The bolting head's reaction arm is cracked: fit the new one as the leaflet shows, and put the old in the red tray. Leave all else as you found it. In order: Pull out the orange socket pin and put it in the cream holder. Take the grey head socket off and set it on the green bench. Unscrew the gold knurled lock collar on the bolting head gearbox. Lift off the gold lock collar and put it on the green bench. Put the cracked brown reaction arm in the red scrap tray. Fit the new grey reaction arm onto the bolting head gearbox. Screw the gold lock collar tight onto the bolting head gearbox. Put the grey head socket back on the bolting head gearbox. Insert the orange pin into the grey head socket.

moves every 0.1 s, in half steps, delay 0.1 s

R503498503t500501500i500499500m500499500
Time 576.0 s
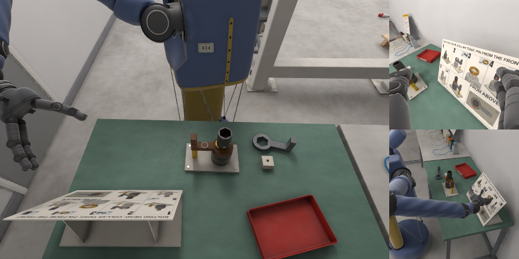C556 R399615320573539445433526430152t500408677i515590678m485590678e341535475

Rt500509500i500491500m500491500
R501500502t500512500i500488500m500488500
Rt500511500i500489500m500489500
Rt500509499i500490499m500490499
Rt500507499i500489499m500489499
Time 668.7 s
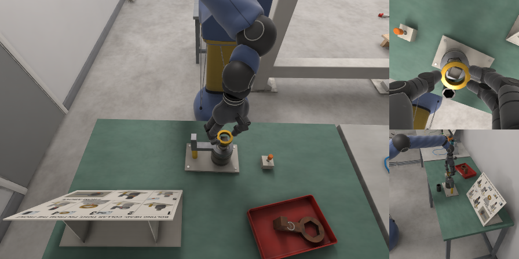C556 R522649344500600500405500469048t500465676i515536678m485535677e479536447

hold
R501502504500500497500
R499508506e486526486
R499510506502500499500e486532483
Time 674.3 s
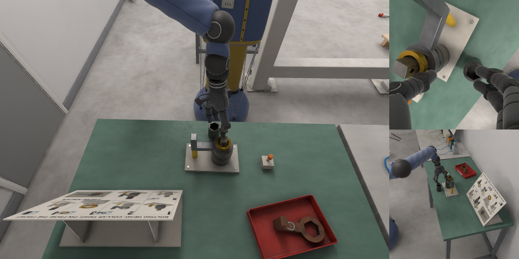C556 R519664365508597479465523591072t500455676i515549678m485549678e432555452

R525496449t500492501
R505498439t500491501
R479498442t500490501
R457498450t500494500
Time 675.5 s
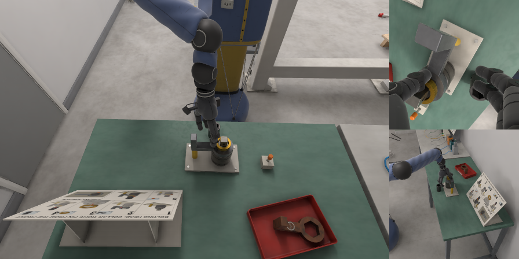C556 R507665358507597479468523592080t500447677i515549678m485549678e429556454

R559500532t500501500
R562500510t500497500
R554500485t500496501
R544498465t500494501e550504473
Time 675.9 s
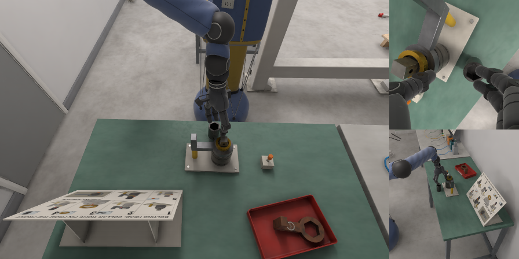C556 R519665365507597479466522591072t500455676i515549678m485549678e432556452

R524498450t500492501e544508475
R504498441t500491501e534514478
R479498442t500491500e517512486
R458496451t500495500e501512494
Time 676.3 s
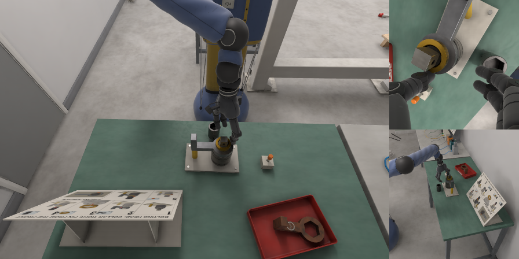C556 R526665355508598480464522591077t500450677i515549678m485549678e442557447

R445494473e481510505
R438494493t500503500e464508513
R444494520t500505500e452504520
R455496544t500507500e447500527
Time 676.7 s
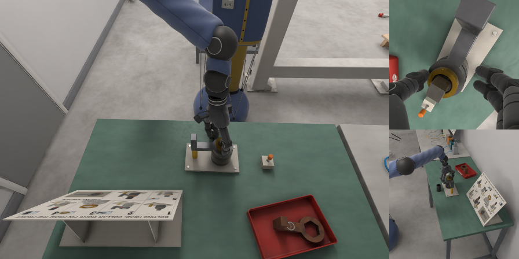C556 R515665348508598479465522591085t500442677i515549678m485549678e439558448

R477498557t500509500
R500496564t500511500
R526496564t500512499
R547498555t500507499
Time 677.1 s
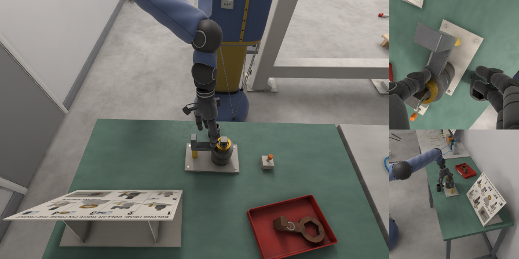C556 R507665358507597478468523592079t500447677i515549678m485549678e429556454

R560500534t500501500
R562500510t500498500
R551498484t500496501e544502475
R544496465t500494501e548502474
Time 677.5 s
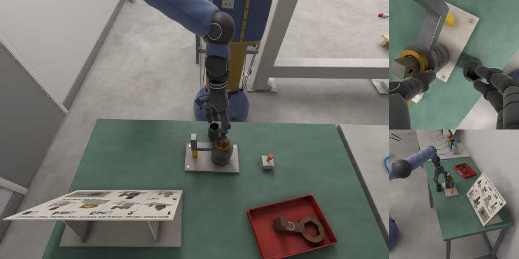C556 R519665365507597479466522591072t500455676i515549678m485549678e432556452

R525496452t500491501e544508475
R505496442t500490501e532512479
R479498442t500490500e517514486
R459496449t500494500
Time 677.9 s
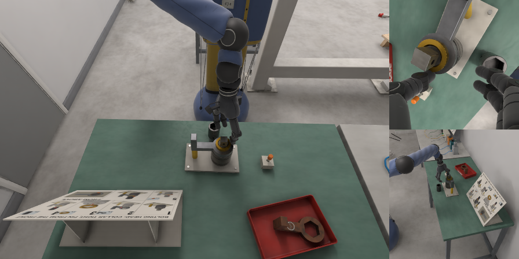C556 R526665356508598480464522591077t500450677i515549678m485549678e442556447

R466494471t500499500
Rt500502500
Rt500503500
Rt500504500
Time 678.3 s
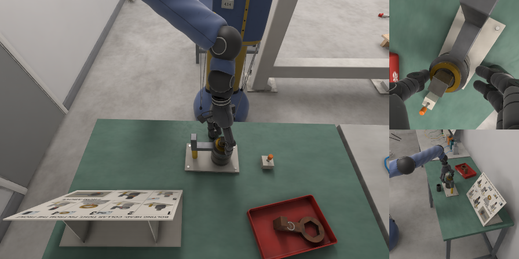C556 R520665348508598480465522591083t500443677i515549678m485549678e443557446

R501496502t500505500
R481498502t500506500
R458498503t500506500
R449498516t500507500
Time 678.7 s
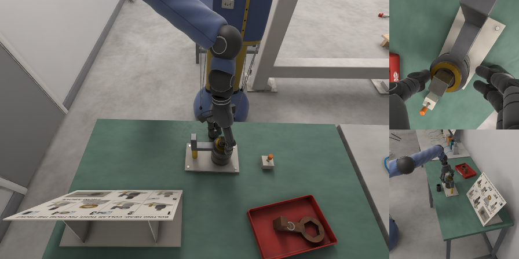C556 R519665348508597479465522591083t500444677i515549678m485549678e442557447

R454498535t500509499
R470496549t500510499
R490496557t500512499
R512496560e474498516
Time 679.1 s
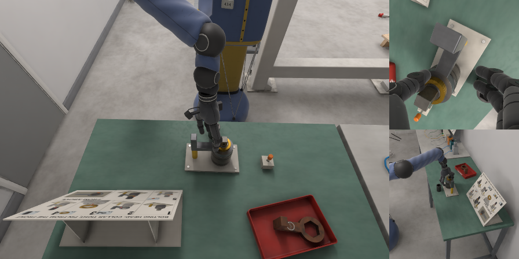C556 R508665353507597479467523591082t500445676i515549678m485549678e432557452

R528498554t500505500e488494510
R541500541
R548500528t500497501
R552498510t500495500
